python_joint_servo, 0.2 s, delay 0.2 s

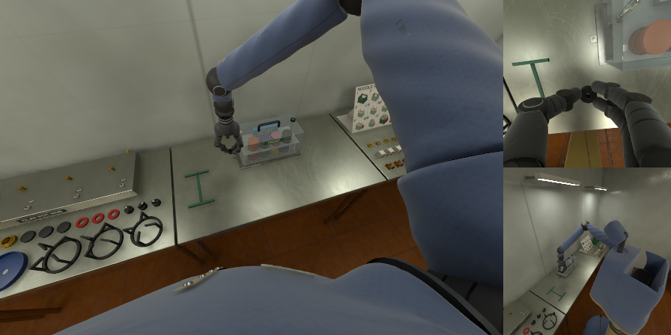R joints 107 5 -129 97 -51 12 -93, 731 79 220, -1 0 -100, 7 -100 0, 16, tips 0 -21 176, 15 16 178, -15 21 178. Torso joints 938. Base. Head -2 54. Camera 131 -4 893, 58 -2 -81, -4 -100 0
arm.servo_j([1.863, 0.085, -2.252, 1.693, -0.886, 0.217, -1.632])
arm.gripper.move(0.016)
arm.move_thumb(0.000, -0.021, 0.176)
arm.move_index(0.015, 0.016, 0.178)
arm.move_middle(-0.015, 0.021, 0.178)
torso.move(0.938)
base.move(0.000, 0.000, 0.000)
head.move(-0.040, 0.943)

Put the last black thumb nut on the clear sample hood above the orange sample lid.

arm.servo_j([1.863, 0.126, -2.230, 1.534, -0.961, 0.302, -2.286])
arm.gripper.move(0.002)
arm.move_thumb(0.000, -0.008, 0.171)
arm.move_index(0.015, 0.006, 0.174)
arm.move_middle(-0.015, 0.010, 0.174)
head.move(-0.042, 0.943)
